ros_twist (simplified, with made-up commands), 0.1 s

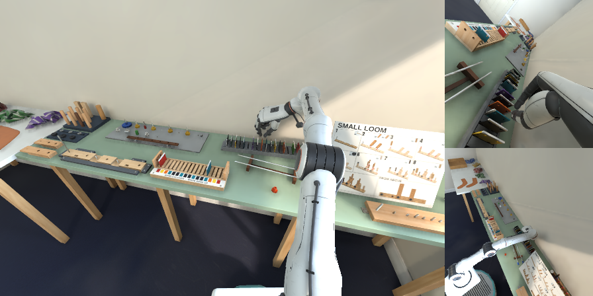R 831 -77 98, 27 4 -96, 25 96 11, 0, tips 21 53 177, 23 79 178, 9 62 106, -14 57 94, -30 55 85. Camera 29 155 643, 78 -1 -62, -1 -100 0

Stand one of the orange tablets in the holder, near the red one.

twist: {linear: {x: 0.000, y: 0.000, z: 0.000}, angular: {x: 0.00, y: 0.00, z: 0.00}}
gripper: {position: 0.000}
thumb: {thumb_x: 0.000, thumb_y: 0.000, thumb_z: 0.000}
index: {index_x: 0.000, index_y: 0.000, index_z: 0.000}
middle: {middle_x: 0.000, middle_y: 0.000, middle_z: 0.000}
ring: {ring_x: 0.000, ring_y: 0.000, ring_z: 0.000}
little: {little_x: 0.000, little_y: 0.000, little_z: 0.000}
